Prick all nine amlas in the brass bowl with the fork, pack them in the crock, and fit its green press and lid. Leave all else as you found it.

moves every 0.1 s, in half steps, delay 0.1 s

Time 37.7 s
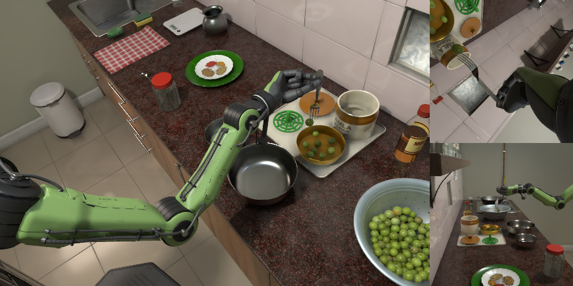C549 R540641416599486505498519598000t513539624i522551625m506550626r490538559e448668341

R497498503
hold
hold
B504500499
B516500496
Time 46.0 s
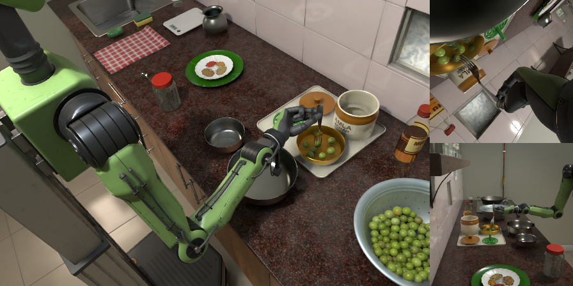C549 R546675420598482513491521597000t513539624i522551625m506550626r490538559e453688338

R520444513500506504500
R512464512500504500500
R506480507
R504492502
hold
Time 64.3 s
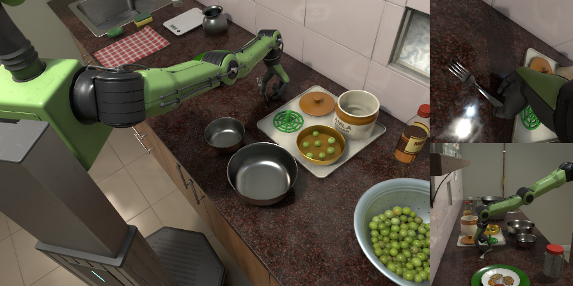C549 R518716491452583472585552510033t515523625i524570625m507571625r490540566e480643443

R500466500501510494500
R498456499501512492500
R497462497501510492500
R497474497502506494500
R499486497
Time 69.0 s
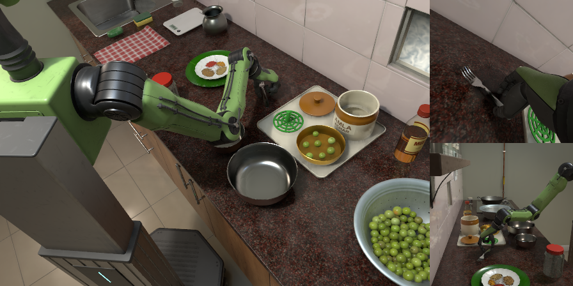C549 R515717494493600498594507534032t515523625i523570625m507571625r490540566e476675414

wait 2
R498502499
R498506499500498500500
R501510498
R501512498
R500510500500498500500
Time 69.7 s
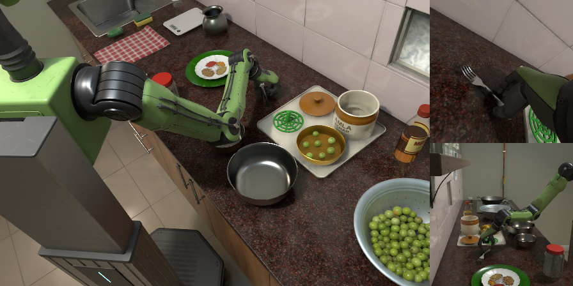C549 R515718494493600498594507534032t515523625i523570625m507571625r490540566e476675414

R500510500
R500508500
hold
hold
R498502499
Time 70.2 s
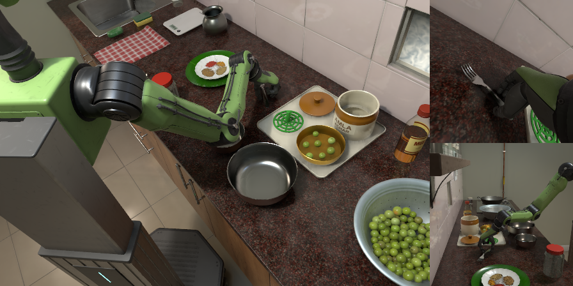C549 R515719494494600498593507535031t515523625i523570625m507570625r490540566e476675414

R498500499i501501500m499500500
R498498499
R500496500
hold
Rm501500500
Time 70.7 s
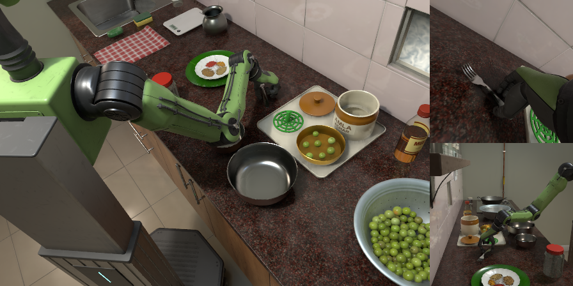C549 R515719494494600498593507535032t515523625i524571625m506570625r490540566e476675414

Ri499500500
hold
Rt501504500i497493500m498493500
Ri498488498m498486495
Ri498484495m498484493
Ri499484494m500485492
Ri499486494m500486492
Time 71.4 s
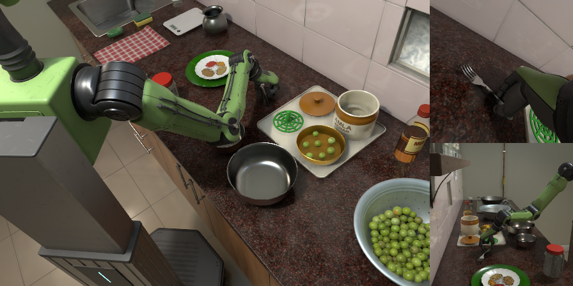C549 R515719494493600498593507535014t516527625i521557622m504556620r490540566e476675414

Ri499488495m501488493
Rt500502499i499488495
Rt500504499i499489495m501496498
Rt500507498i499489494
Rt501511497i499488493
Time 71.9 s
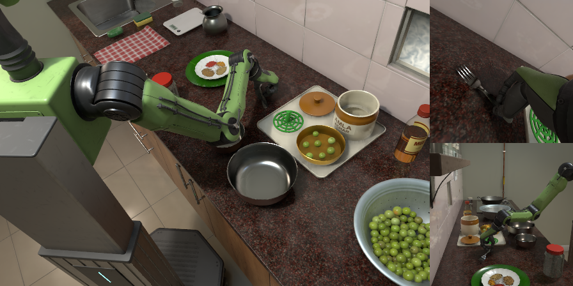C549 R515718494494600498593507535003t515524625i520543617m505542612r490540566e476675414

Rt501513497i499489492
Rt501511498i500493495
Rt500500501i500506503
hold
R498498499i500501501
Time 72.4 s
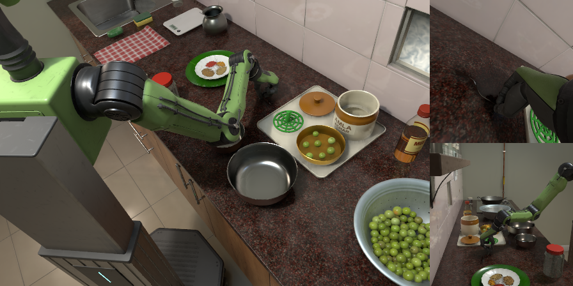C549 R515719494493600498593507535000t515528624i520539615m505541612r490540566e476675414

Rt500498499i500502500m499505502
R500498500t500495499i501507502m498510504
R500496500i502519507m498519509
Rt500497500i503522508m500519509
Ri502519506m501516507
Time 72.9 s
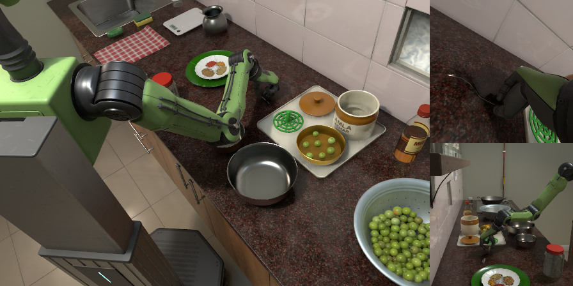C549 R515718494494600498593507535015t515523624i521553620m503555619r490540566e476675414

Ri502512503m502510504
R500498500m502506503
Ri501503501m502504502
R500498500
Ri500501500
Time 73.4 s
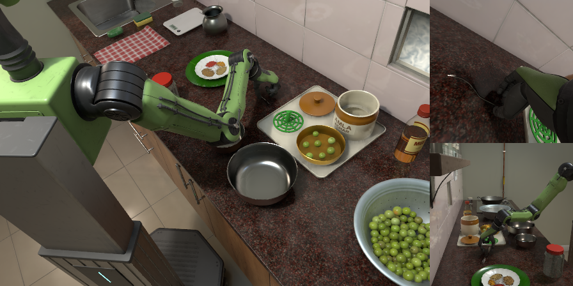C549 R515718494494600498593507535031t515523624i524569625m506570625r490540566e476675414

R500496500
R500490500498500499500
R500484500
R499484502
R500486500
R500486500
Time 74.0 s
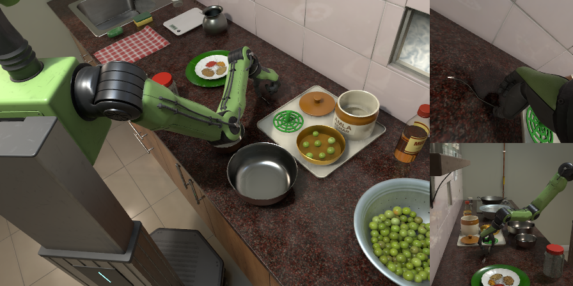C549 R515715494494600497593507535032t515523624i523570625m506570625r490540566e477674415

R500488500
R500492500
R500496500
hold
R500498500499500502500
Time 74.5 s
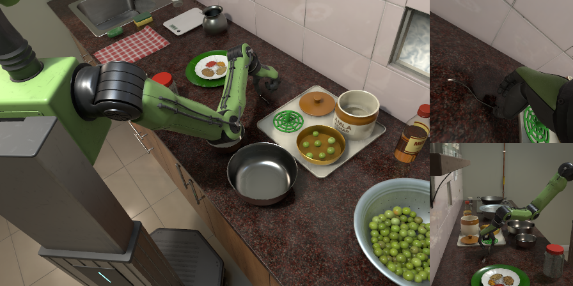C549 R515713494494600497594506535032t515523624i523570625m506570625r490540566e477674415

hold
R500500500500500500500
R499498497
R501486494501502498500
R503476488501504498500
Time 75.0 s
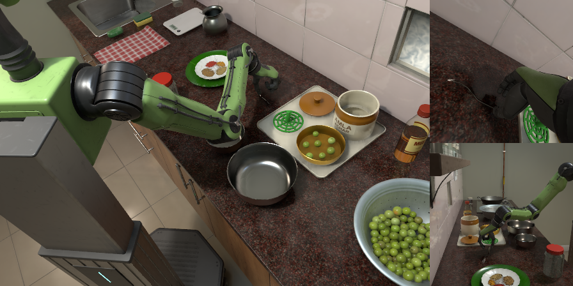C549 R515713494494600496594507534032t515523624i523570625m506570625r490540566e477674415

R502480479499508497500
R501494472499508497500
R499508478500506500500
R499516487
R500516496499502502500
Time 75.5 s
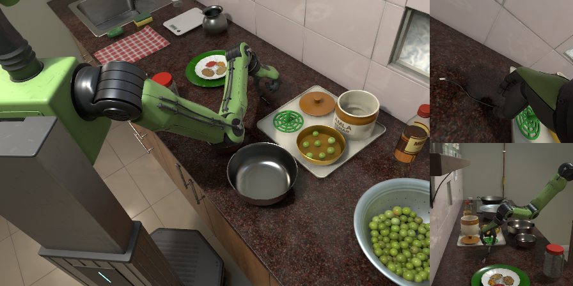C549 R515710489496600496596505529032t515523624i523570625m506570625r490540566e479674411

R499510497
hold
hold
R500500500
hold
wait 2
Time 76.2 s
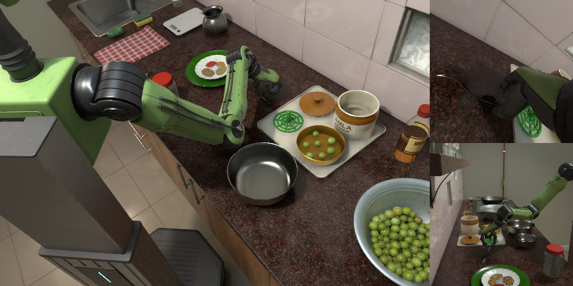C549 R515712488495600496596506528032t515523624i523570625m506570625r490540566e479675410

R500506500500498500500
R502514501500496500500
R502520501
R502520501500498500500
R500516500
R500512500
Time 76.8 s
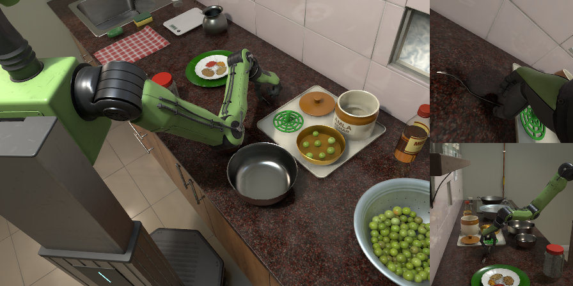C549 R516716488495600496595506530032t515523624i523570625m506570625r490540566e478675410

R500506500502500501500
hold
hold
R500502500t500503500i500497500m500496500
R500504500t500504500i500496500m500495500
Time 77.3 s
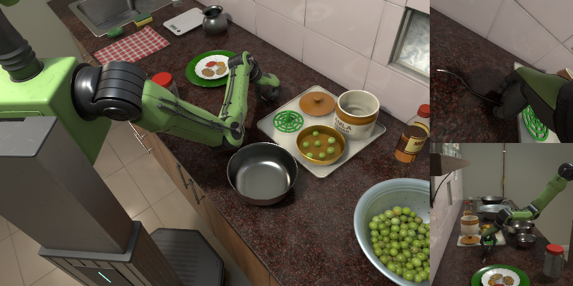C549 R516717488495600497595506531032t515523624i523570625m506570625r490540566e478676410

R498506499t500504500m500495500
R498506499t500503500i500496500m500495500
R500506500500498500500t500503500i500496500m500495500
Rt500503500i500496500m500495500
R500502500t500503500i500496500m500495500
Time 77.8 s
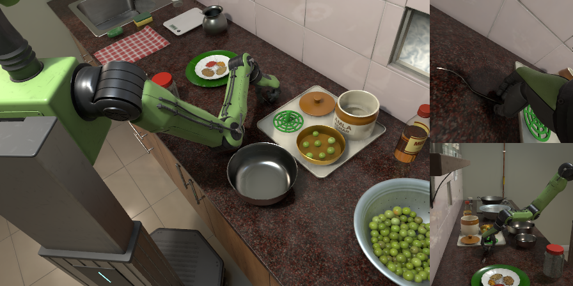C549 R516719488495600497595506531019t515528624i523564625m506562625r490540566e477676409

Rt500504500i500496500m500495500
Ri500496500m500495500
Rt500504500i500496500m500495500
Rt500504500i500496500m500494500
Ri500496500
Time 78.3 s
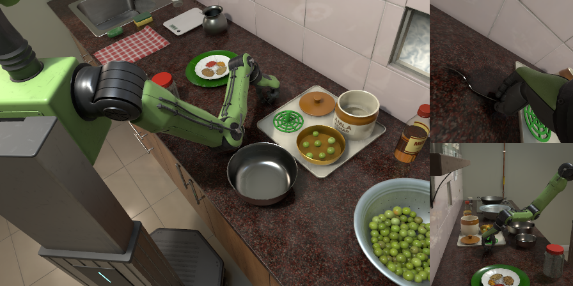C549 R516719488495600497595506531008t515533624i524558625m506555626r490540566e477676409

Rt500504500i500495500
Rt500499500i500495500m500499499
Rt500501500i500498500m500498499
Rt500505498i500500499m500496498r500500499
Rt500509498i499499499m499495498r500500497
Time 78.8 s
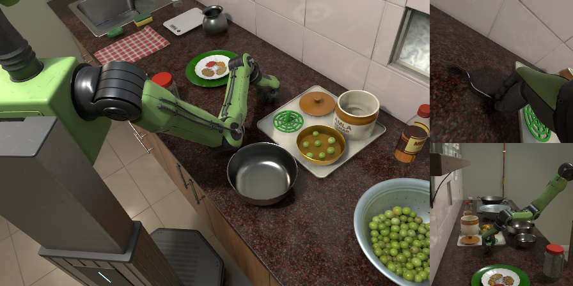C549 R516719488495600497595506531002t515534624i524552625m506551625r490540566e477676409

Ri499499499
Ri499498499m499495498r500500497
Ri499496499r500500497
Rt500506498
Rr500500497
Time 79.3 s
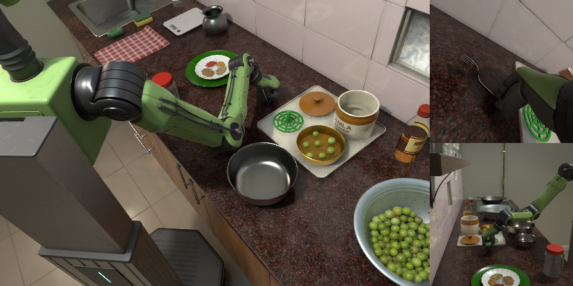C549 R516719488495600497595506531000t515538624i523552625m506550625r490540561e477676409

R500498500t500509497i500496498m500494497r500501497
R500490500t501516495i499492497m500491496
R498478499501502498500t502519493i498491496m499490495r500501498
R497458503500500496500t501520492r500501498
R495438507498494495500t501520492i497490496m498489494
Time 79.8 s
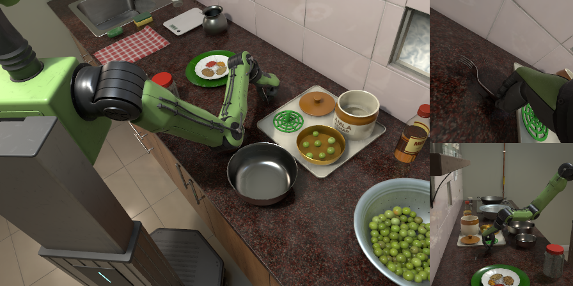C549 R516716488496600497595505531000t516538624i523551625m505549625r490541558e478676409

R489416515495480491500i498490496r500501499
R480402522493464486500r500501499
R473392528490452483500
R468386530487446479500
R466388529488444477500
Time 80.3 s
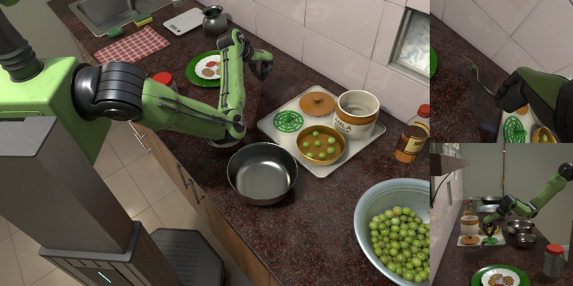C549 R512691493509599491582497557000t516538624i523551625m508548625r490543556e480672413

R467398527490450478500
R474422519493462482500
R485450511497476488500
R491476505498488495500
R497490503
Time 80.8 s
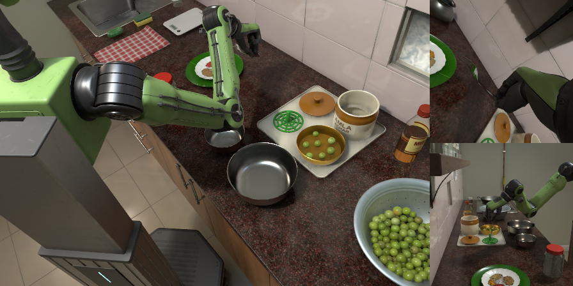C549 R506671498529595491557490582000t516538624i523551625m508548625r490543556e480669421

hold
R499500502500500500500
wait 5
R500502500
hold
hold
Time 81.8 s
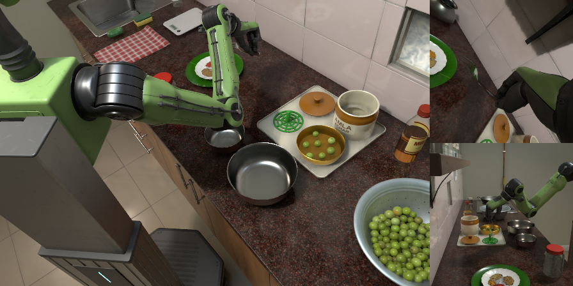C549 R506670498529595491556491582000t516538624i523551625m508548625r490543556e479668422

hold
B500500497
B500500489
Rt499520492i498491496 B500500476
B500500463
R501500498 B500500452
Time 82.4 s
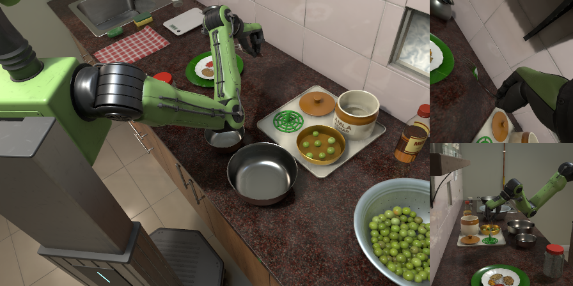C549 R510670495529595490559491580000t516538624i523551625m508548625r490543556e481668419

R501500498 B500500442
R501498498 B500500434
B500500428
B500500424
B500500421
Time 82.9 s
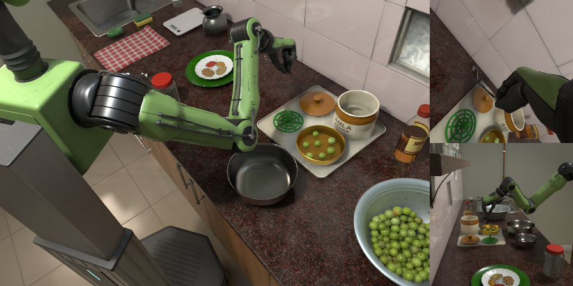C549 R533670465526595484575491566000t516538624i523551625m508548625r490543556e489668398

R498500499 B500500421
B500500423
B500500427
B500500433
B500500442
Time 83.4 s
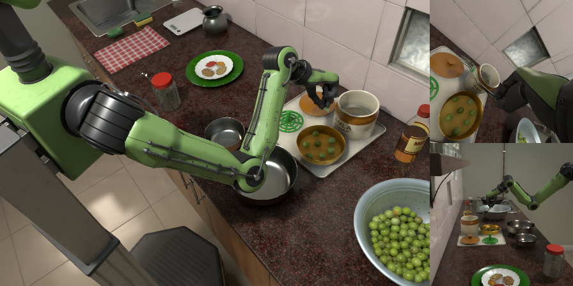C549 R552670420520595478590491542000t516538624i523551625m508548625r490543556e491668368

B500500451
B500500462
R499500502 B500500474
B500500487
R500498504
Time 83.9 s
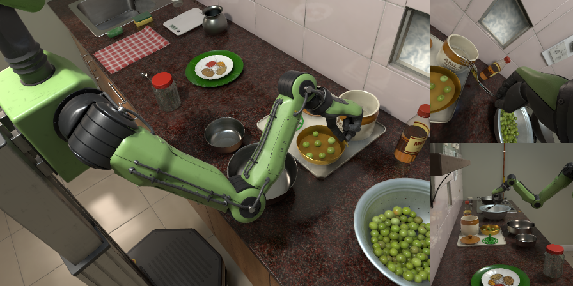C549 R557670392516595475596490526000t516538624i523551625m508548625r490543556e488668351

hold
Rt499519492i498492496m497488493
hold
hold
Ri498492497m499490494
